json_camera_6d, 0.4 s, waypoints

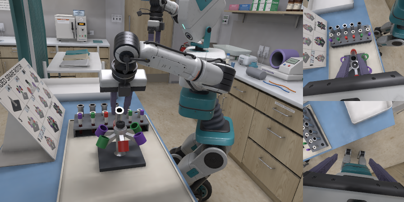R 12 -251 1189, -6 93 37, 26 -34 90, 128. L -107 28 748, -18 61 77, 97 -4 26, 29. Base. Camera 486, 6 -93 -37
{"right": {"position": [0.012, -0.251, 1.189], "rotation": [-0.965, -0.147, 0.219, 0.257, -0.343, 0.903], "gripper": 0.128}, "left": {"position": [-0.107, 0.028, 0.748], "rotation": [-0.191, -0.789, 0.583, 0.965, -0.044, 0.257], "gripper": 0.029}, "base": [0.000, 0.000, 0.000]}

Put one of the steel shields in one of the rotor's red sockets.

{"right": {"position": [0.012, -0.251, 1.189], "rotation": [-0.965, -0.147, 0.219, 0.257, -0.343, 0.903], "gripper": 0.128}, "left": {"position": [-0.116, 0.062, 0.790], "rotation": [-0.190, -0.791, 0.582, 0.966, -0.044, 0.256], "gripper": 0.000}, "base": [0.000, 0.000, 0.000]}
